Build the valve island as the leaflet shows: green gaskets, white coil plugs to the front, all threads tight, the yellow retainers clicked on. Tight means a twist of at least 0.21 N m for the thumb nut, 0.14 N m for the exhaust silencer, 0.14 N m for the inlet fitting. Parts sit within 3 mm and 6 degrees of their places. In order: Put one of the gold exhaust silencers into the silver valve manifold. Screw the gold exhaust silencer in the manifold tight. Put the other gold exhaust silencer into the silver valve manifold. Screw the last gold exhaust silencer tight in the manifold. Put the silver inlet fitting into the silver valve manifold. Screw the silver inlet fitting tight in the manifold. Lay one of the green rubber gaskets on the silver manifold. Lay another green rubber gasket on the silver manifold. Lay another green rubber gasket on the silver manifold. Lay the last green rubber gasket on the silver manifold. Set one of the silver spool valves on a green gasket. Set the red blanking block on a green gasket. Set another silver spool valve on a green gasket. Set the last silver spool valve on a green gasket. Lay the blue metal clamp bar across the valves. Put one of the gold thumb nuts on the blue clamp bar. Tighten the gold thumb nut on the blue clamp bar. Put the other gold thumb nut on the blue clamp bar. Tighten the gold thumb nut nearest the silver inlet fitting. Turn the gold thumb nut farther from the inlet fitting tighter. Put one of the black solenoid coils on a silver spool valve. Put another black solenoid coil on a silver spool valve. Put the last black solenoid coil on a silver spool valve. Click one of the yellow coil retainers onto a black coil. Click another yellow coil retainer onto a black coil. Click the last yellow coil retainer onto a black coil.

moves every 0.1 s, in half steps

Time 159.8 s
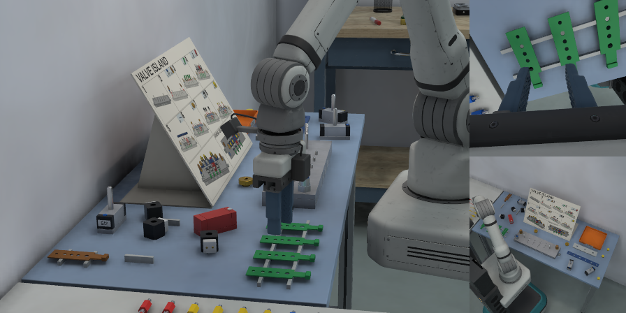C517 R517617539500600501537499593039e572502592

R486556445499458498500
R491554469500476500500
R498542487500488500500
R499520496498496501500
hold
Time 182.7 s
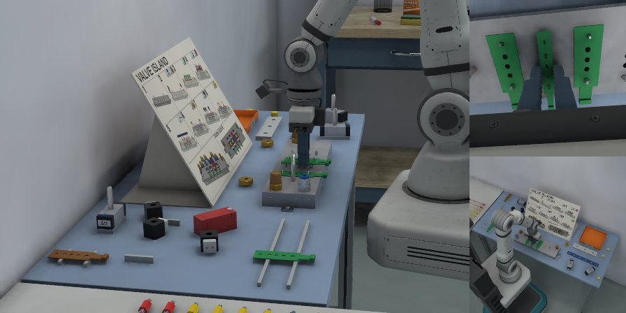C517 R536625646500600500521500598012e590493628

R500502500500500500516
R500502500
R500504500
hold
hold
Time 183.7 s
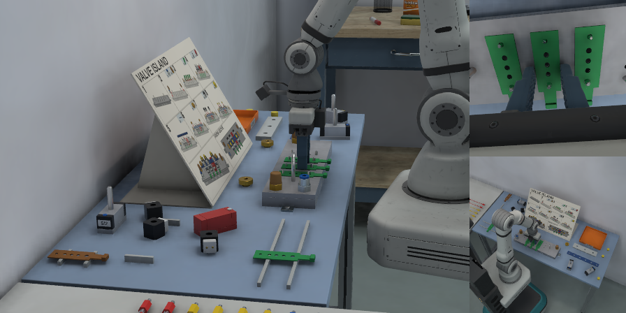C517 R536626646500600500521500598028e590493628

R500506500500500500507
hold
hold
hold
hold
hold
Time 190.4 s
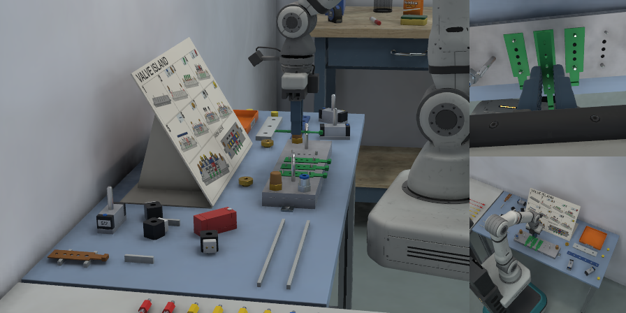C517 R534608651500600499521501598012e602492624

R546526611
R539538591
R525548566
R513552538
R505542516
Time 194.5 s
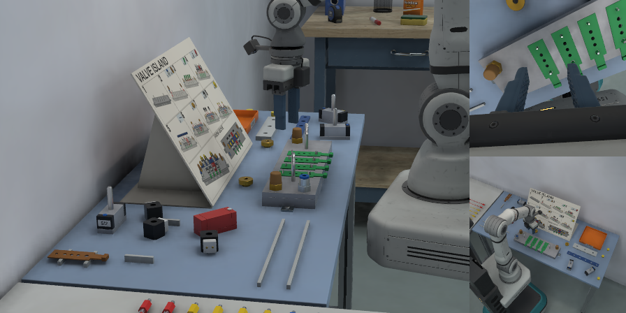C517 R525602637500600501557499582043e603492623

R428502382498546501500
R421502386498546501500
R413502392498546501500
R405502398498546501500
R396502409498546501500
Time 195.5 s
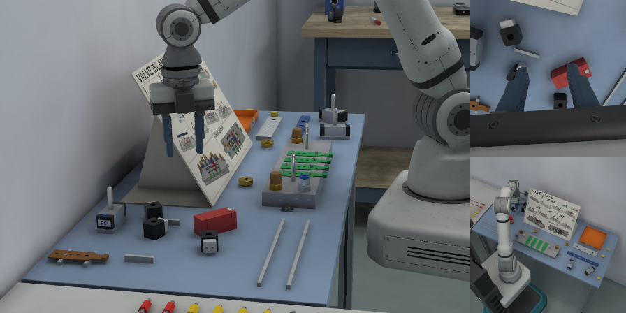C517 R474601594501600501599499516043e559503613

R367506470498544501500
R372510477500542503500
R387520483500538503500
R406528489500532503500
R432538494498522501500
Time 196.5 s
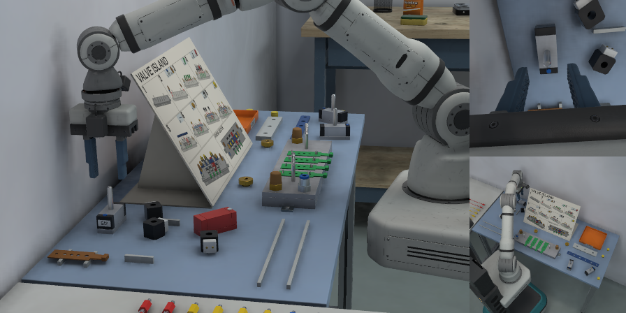C517 R443610589500600500598500480043e530527607

hold
R500512503498502501500
R500526503
R500548503
R500564500
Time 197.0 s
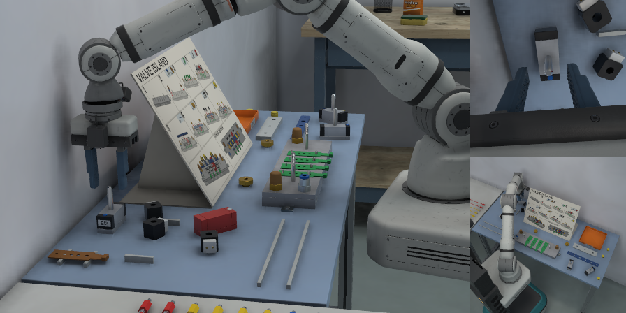C517 R442616590500600499598500479043e529528607

R500576500
R500576500
R500556500
R500528500501500502500
R500508500
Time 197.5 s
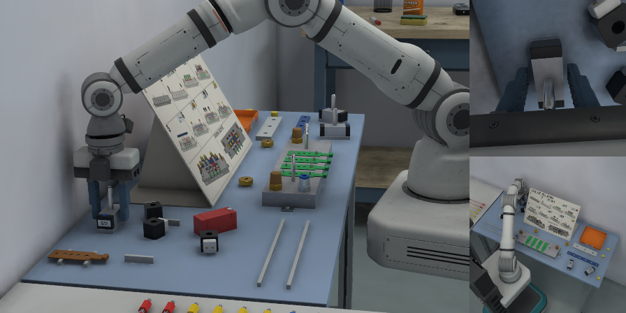C517 R442630590499600500598501479043e525533606

R502504499500500500460
R500502500500500500460
R500500500500500500460
R500498500500500500460
R502500499500500500467
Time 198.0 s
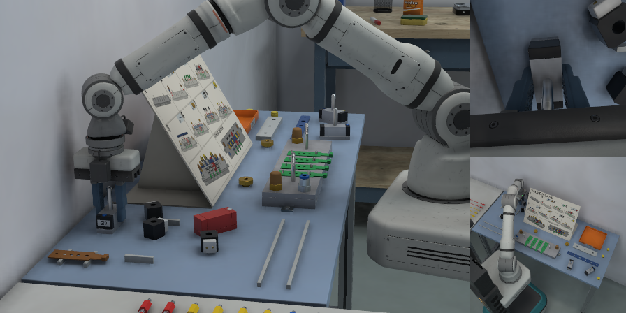C517 R442631590500600500598500479029e525533606

R500500500
R500496500
R500474500
R506446501500498500500
R523418500500490500500
R548408501500480500500
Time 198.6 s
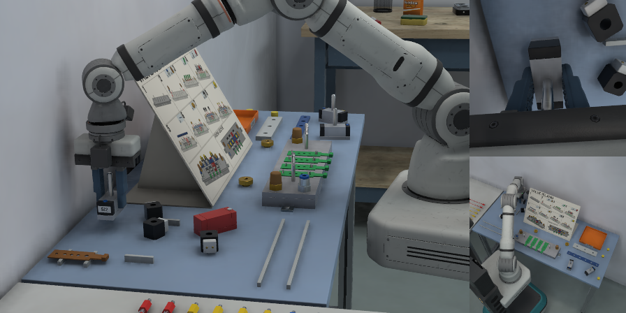C517 R444622590500600500598500482029e529529607

R583416500500466500500
R612432503500454500500
R629452505502448499500
R636466510500444497500
R638478516500442497500
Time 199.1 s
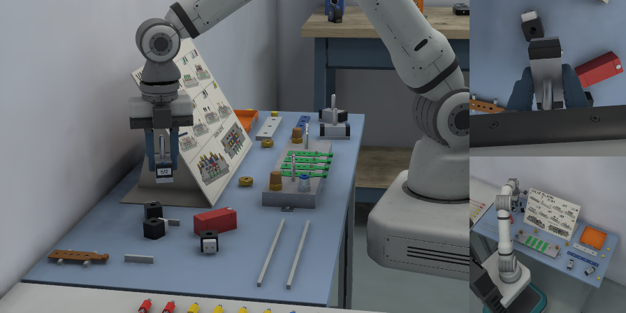C517 R471606591499600500598501520029e553507610

R638486526500442497500
R635492538502442499500
R631498551500440500500
R624500567499440498500
R614500581500440497500
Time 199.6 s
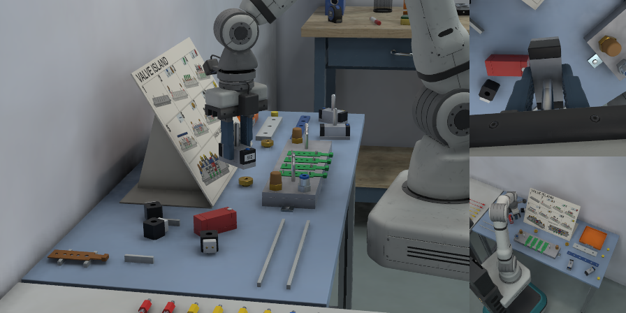C517 R504605601499600499575501566029e581495618

R601500594502442499500
R591500604502442499500
R583500610502442499500
R572506608502446499500
R554526587502458499500
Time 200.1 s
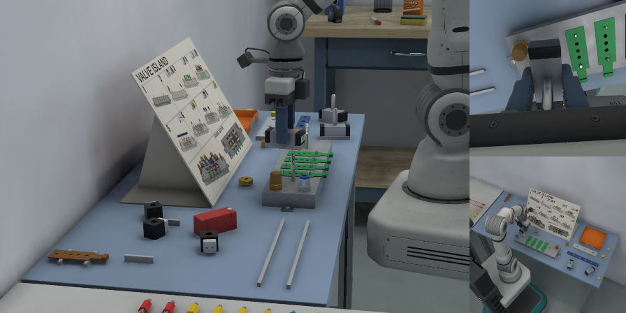C517 R527605627499600499534501594029e602492623

R535546559502472499500
R516558531503484498500
R506552511
R501532502
R500512500
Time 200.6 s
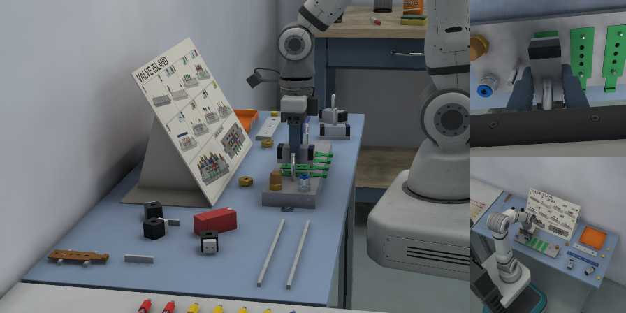C517 R531617635500600500521500598029e596492624

hold
hold
hold
hold
R500506500
R500514500
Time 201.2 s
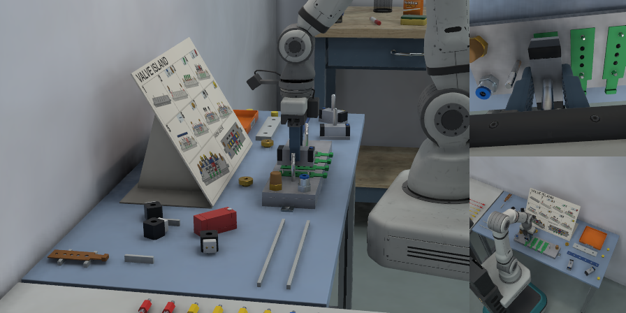C517 R531618635500600500521500598029e595492624

R500516500
R500514500
R500510500
R500508500
R500508500
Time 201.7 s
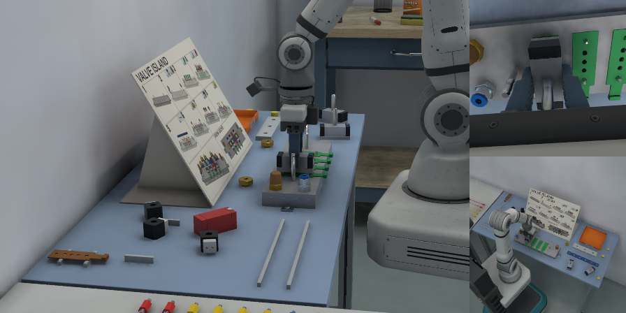C517 R531621635500600500521500598029e592493625

R502508499
R500510500
R500508500
R500506500
hold
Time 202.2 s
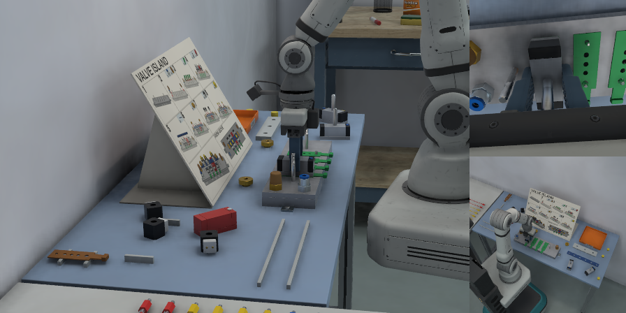C517 R531623635500600500521500598029e590493625

hold
R500502500500500500510
R500502500500500500507
hold
hold
R500484500
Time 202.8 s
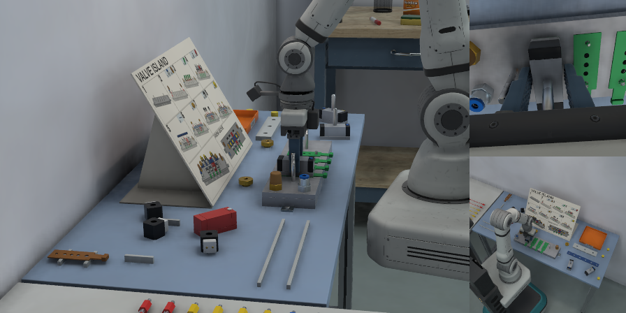C517 R531623635500600500521500598036e590493625

R500456500
R500424500
R501400502
R485410481500492500508
R458444444500478500500
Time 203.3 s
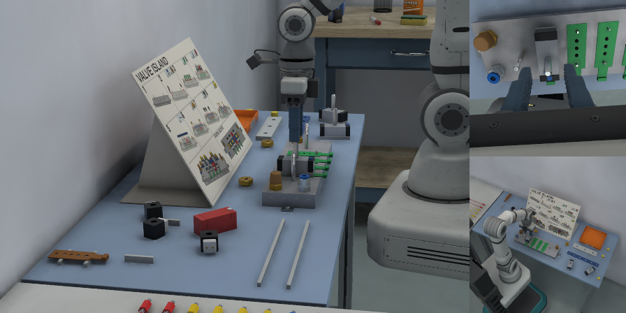C517 R531605634499600500519500598036e605492623

R432478414499464498500
R421494402499460498500
R422500401500458500500
R421506399500458500500
R421512399498458501500
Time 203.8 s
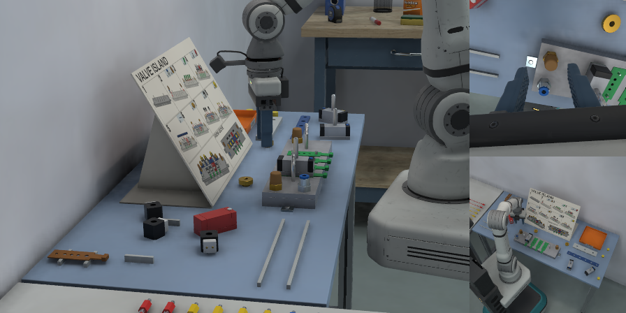C517 R513602610500600501486499599044e590493621

R421518399498458501500
R426526403498460501500
R430536410498462501500
R439546423498468501500
R452556441498476501500
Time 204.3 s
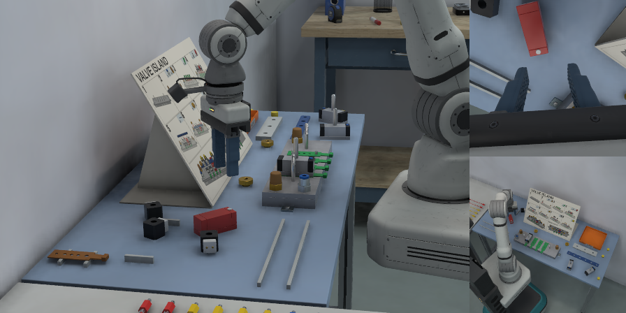C517 R495609587500600500454499589044e569499611

R470558460498484501500
R483554478498490501500
R493538490
R498520497
R500506500500500500500
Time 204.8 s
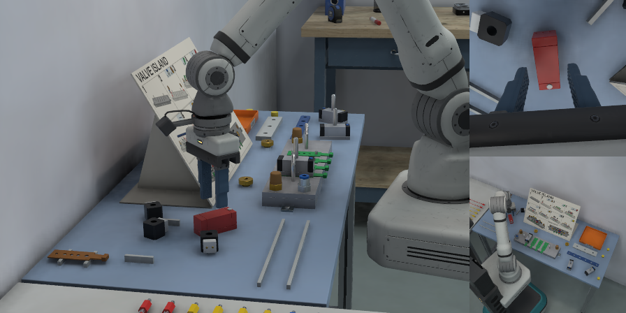C517 R490620581499600500447500585044e559504606

hold
hold
R500512500
R501524502500498500500
R503540500
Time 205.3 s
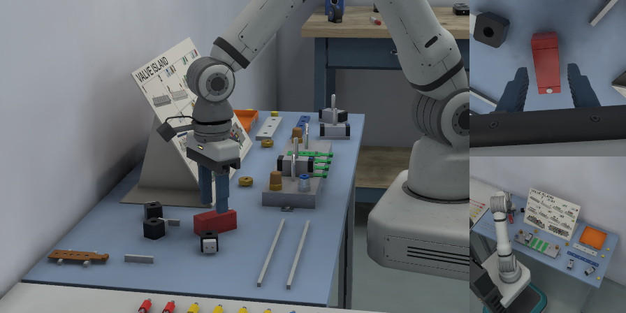C517 R490624582500600500447500585044e558505606

R501546502
R500538500
R500522500
R502510499
R502504499500500500460
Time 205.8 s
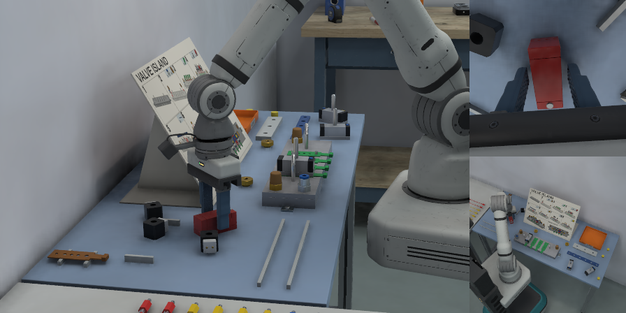C517 R491631582500600500447500584044e554508604

R500502500500500500460
R500500500500500500460
R500500500500500500466
hold
hold
R500496500
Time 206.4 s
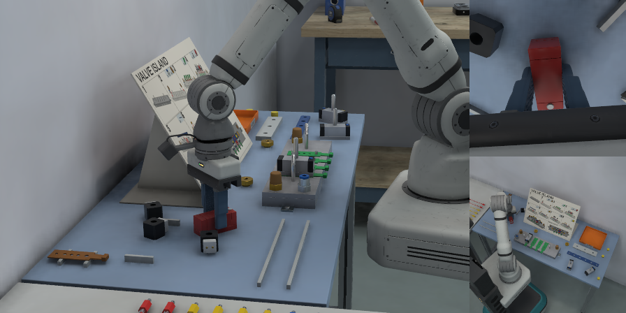C517 R491631582500600500447500584029e554508604

R500474500
R500448503
R508418514500504500500
R517404530500508500500
R534402555500516500500
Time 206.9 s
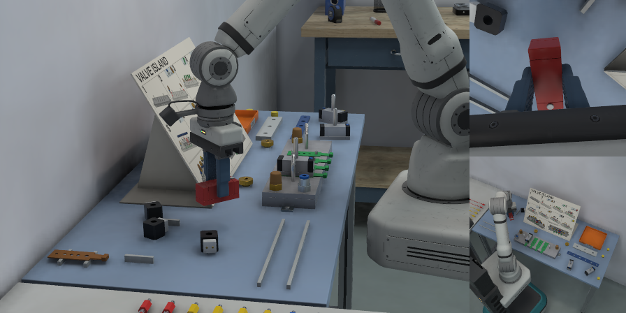C517 R493614585499600500450500586029e563502608

R548414579499524498500
R561434600499530498500
R566452610502532499500
R570468615502534499500
R570478615502534499500
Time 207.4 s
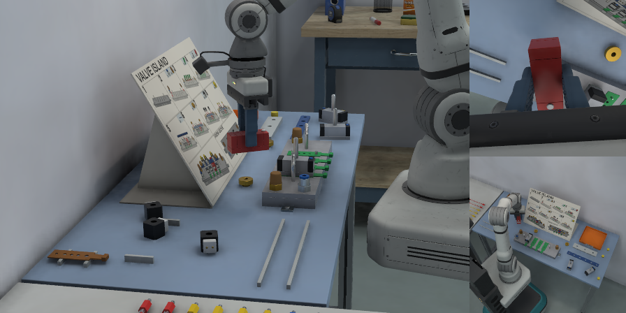C517 R508601611500600499474501597029e585494620

R571488617502534499500
R572494618502534499500
R572500618502534499500
R572506618502536499500
R569520614502534499500
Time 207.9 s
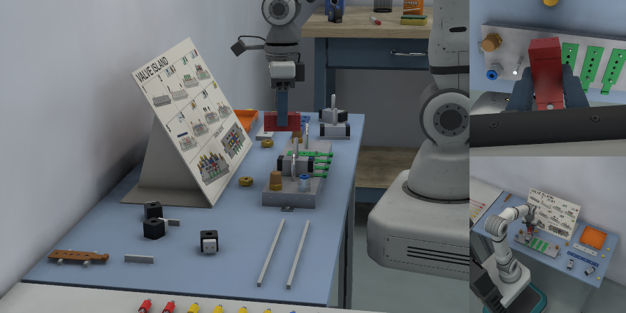C517 R526600641500600499504501600029e602492623

R565534606502532499500
R551550584502524499500
R537560562502518499500
R519562535
R509556516502504499500
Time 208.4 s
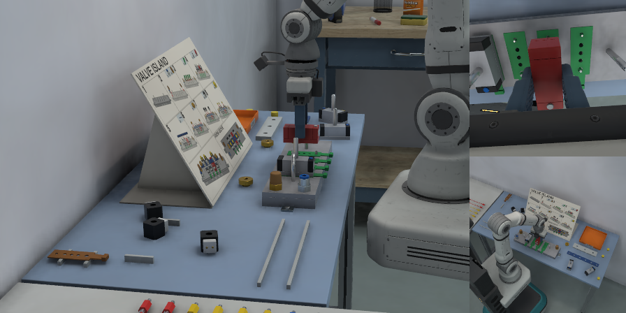C517 R536614657500600499520501598029e598492626

R502534503
hold
hold
hold
hold
R500506500
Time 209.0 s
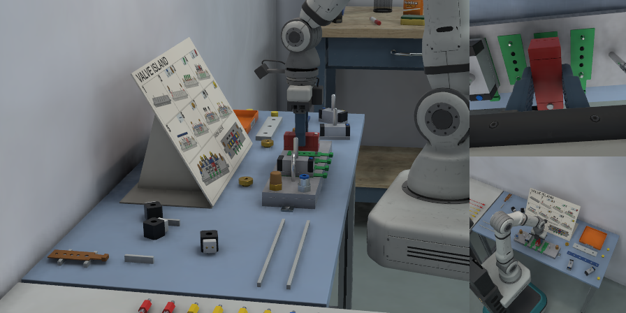C517 R536617657500600500521500598029e595492628

R500514500501500502500
R500516500
R500514500
R502510499
R500510500
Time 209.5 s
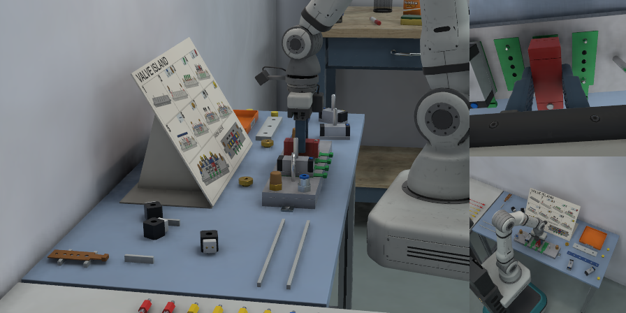C517 R536620657499600500521500598029e592493629

R500508500
R500508500
R500508500
R500508500
hold
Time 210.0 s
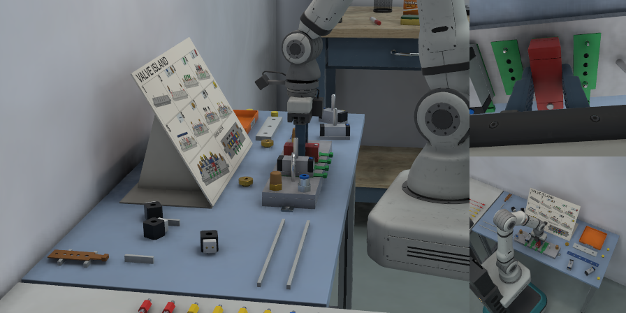C517 R536623657500600500521500598029e590493630

hold
hold
R502500499500500500510
R502500499500500500507
hold
R500500500
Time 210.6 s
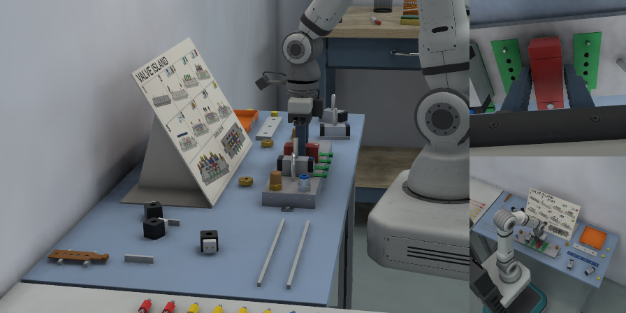C517 R536623657500600500521500598036e590493630

R498482501500500500508
R500450500
R506428521500504500500
R518424554500510500500
R525440592500514500500
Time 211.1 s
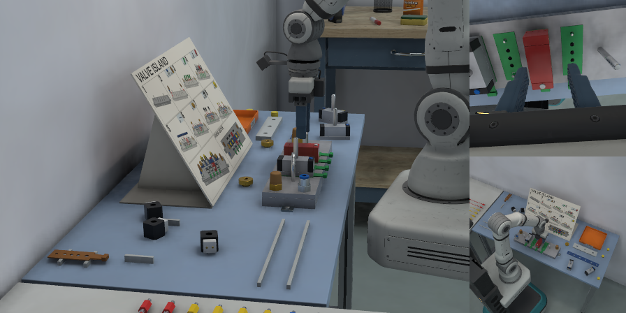C517 R538611662499600500524500597044e599492626

R533464616500518500500
R537484628499520498500
R539496634500520497500
R540500635502520499500
R542502634502520499500
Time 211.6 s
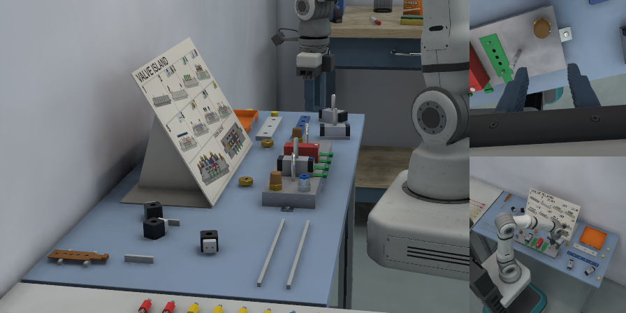C517 R546606693499600499539501592044e595493635

R540502635502520499500
R540502635502520499500
R540502635502522499500
R540504635502522499500
R539504634502520499500
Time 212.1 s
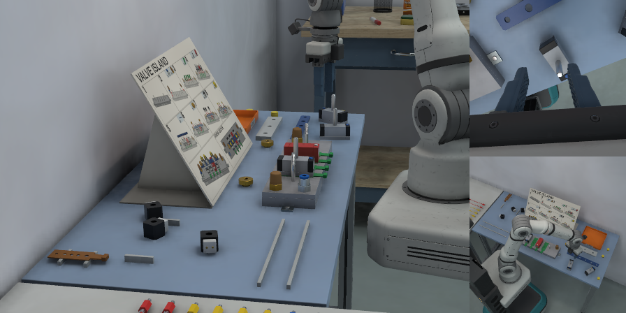C517 R556606727499600499555501583044e590498655

R538504629502520499500
R535504619502518499500
R531508607502516499500
R524516585502512499500
R519524561503510500500
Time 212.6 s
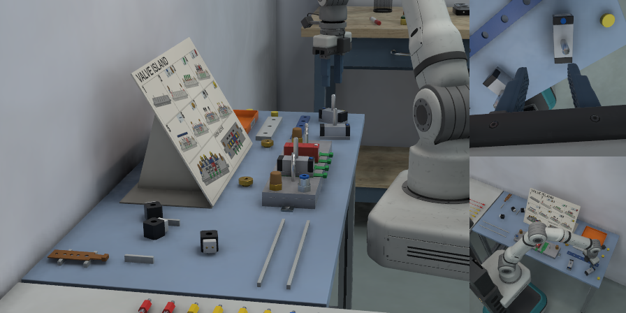C517 R565607755500600499567501574044e589508675

R511522537
R505512516
hold
hold
hold
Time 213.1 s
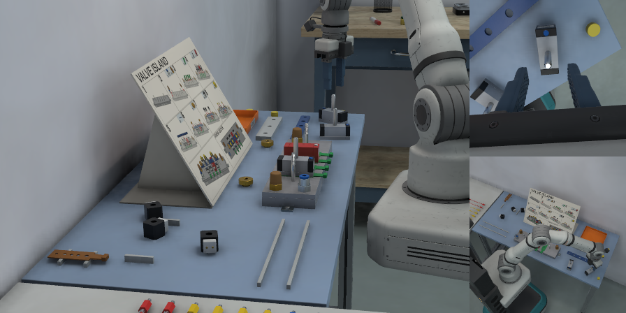C517 R566610760500600500569500573044e589511679

R500512500
R500526500499500498500
R500548500
R500564500
R502576499
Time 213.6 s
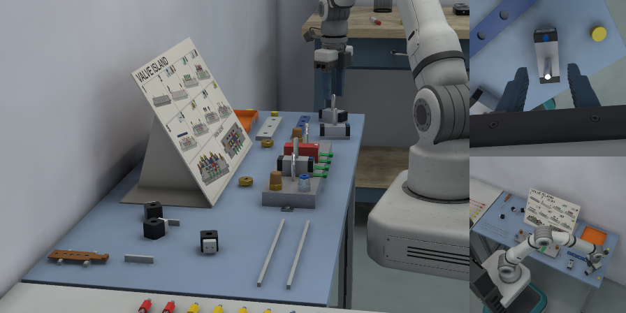C517 R566619760500600499569500573044e588513683

R500576500
R500556500
R500530500
R500508500
R500504500501500502460
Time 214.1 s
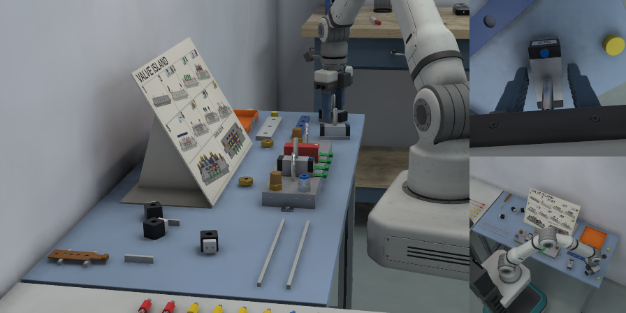C517 R566630760500600500569500573044e586517687

R500502500500500500460
R502500499500500500460
R500500500500500500467
R500500500
hold
R500496500
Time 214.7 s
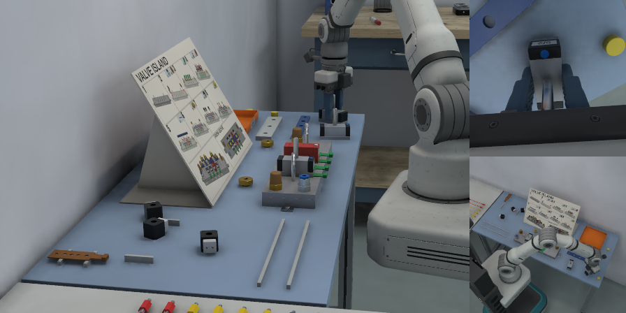C517 R566631760500600500569500573029e586518687

R500476500
R499448496500502500500
R494422479500516500500
R487410460500534500500
R479418433500556500500
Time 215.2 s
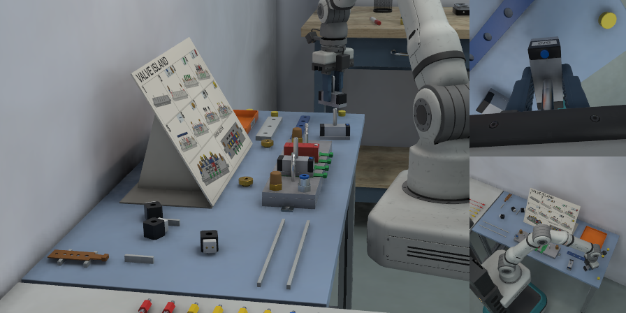C517 R564615754500600500579500561029e588511679

R472434411500572500500
R468454399500582500500
R467466397500584500500
R468478399497584500500
R470484397498584501500
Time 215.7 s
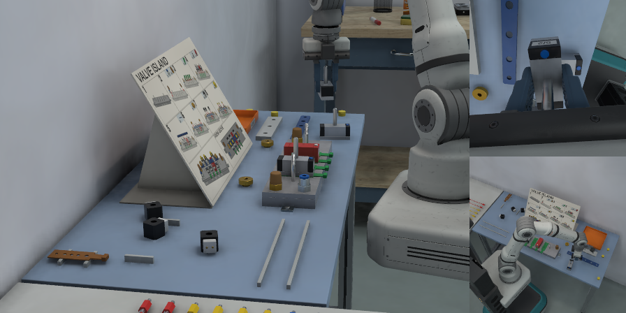C517 R557605729500600500600500494029e589500658

R468490399500584500500
R467492397500584500500
R467496397498584501500
R470498397498584501500
R470498397500586500500
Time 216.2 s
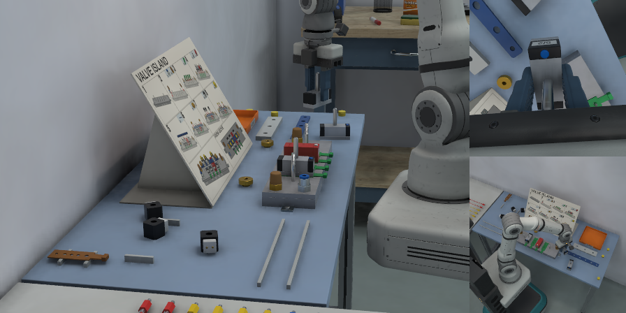C517 R549604703500600500570500428029e593494641

R468498399500586500500
R467500397500584500500
R468500399498584501500
R469502400498582501500
R470506407498578501500
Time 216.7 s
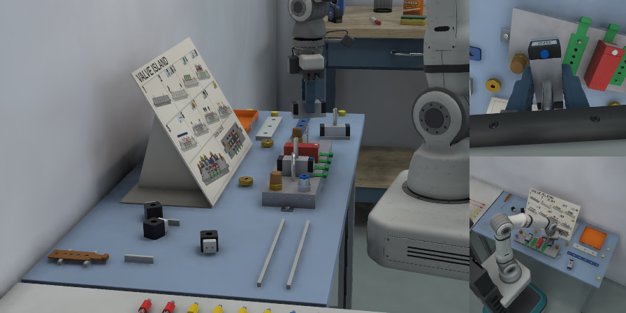C517 R541605677500600500504500400029e598492629

R476526428500560500500
R484546452500540500500
R493558478498520501500
R497552492
R502532499
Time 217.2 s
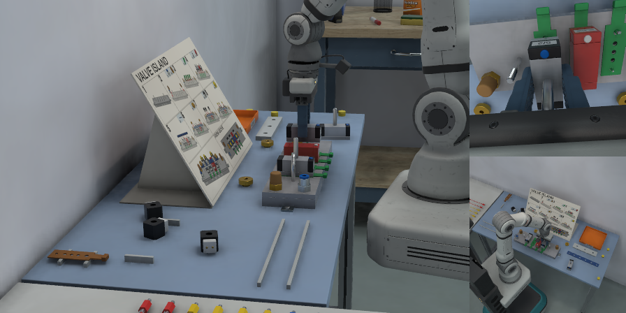C517 R538616669500600500479500402029e594493631

R500510500
hold
hold
hold
R502508499
R502516499
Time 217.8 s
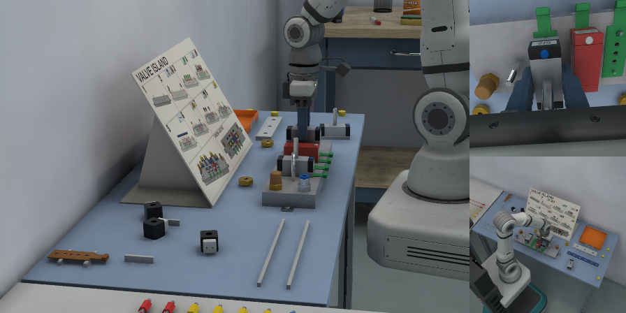C517 R538617669500600500479500402029e593493631

R500518500
R498512501
R500510500
R502508499
R500508500
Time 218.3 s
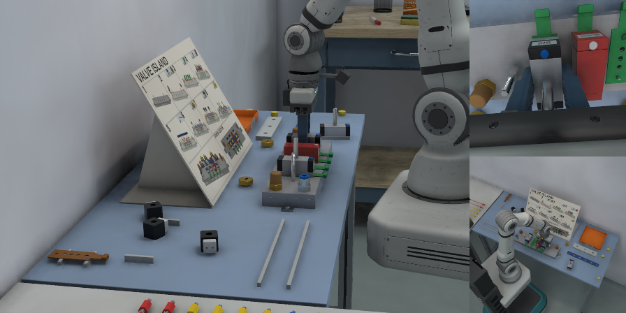C517 R538621669500600500479500402029e590493633

R500508500
R500510500
R500508500
hold
R500502500
hold
